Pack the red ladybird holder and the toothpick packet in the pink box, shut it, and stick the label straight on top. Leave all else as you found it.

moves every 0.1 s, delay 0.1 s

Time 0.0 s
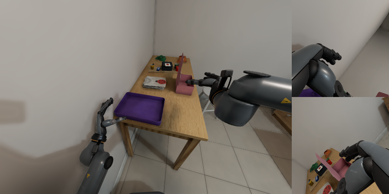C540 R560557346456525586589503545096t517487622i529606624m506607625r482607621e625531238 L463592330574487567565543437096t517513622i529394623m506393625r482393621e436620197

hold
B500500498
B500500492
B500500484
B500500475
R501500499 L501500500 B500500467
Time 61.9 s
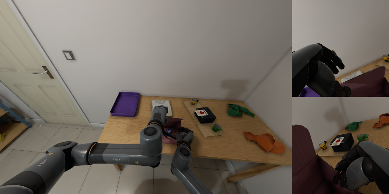C540 R558646335482553583598499522000t517537624i524553625m506552625r487541559e586619213 L528606330532583546495549413041t516482624i526424624m506425625r485425621e423602281

L518520510
L507524513500501500500
L502523512
Ri500496499m500499499 L500519510
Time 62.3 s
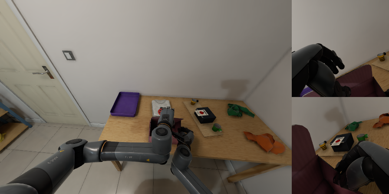C540 R558646335482553583598499522000t517537624i524553625m506552625r487541559e585619213 L536614334531583546492550414041t517482624i526424624m506425625r485425621e430603283

L500510505
hold
hold
R500500500t500504499i500497499 L499500501t500495500i500502500m500503500r500503500
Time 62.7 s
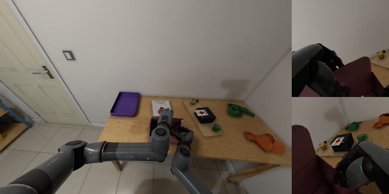C540 R558646335482553583598499522000t517537624i524553625m506552624r487541559e586619213 L536619336532583545492550414041t517482624i526424624m506425625r485425621e430604282

Rt500501500i500499500 Lt500493500i500504500m500505500r500504500
Rt500499500i500501500m500501500 L499499501m500505500r500504500
R500500499t500499500i500502500m500502500 L499499501t500495500i500504501m500505500r500504500
Rt500498500i500502500m500503500 Lt500495500i500504501m500505500r500504500
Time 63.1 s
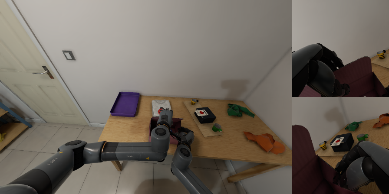C540 R558646335482553583598499522001t517536624i524554626m506552624r487541559e586618213 L536619337532583545492550414030t517475624i526428624m506430625r485429621e430604282

R500499499t500498500i500503500m500503500 L499500501500499500500i500504500m500505500r500504500
R500499494500498501500t500494499i501508499m500508500r500500502 Lt500496500i499507500m500501500r500504500
R500499488500495502500t500490499i501514500m500512500r500499504 L500499501t500496500i499506500m500499500r500504500
R501499482500491505500t500492500i501510500r500499505e511486475 Lt500495500i499506500r500504500
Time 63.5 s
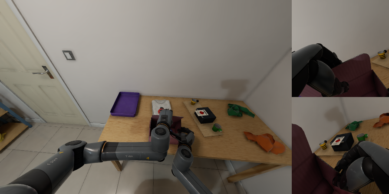C540 R558646332480553582597500524010t517532623i525559625m506558624r487541560e586618212 L536619337531583546493550414021t517471624i525434625m506434625r486434621e430604281

R502498479500488507500t500496501r500499505e510481467 L499499500t500495500i500500499r500504500e498497503
R508498480500487508500i500500499e511476466 Lt500495500r500504500
R515498485499485508500t500501500r500500502e515473471 L499500501t500495500r500504500
R526495496498482503500r500500501e525472485 Lt500495500r500504500
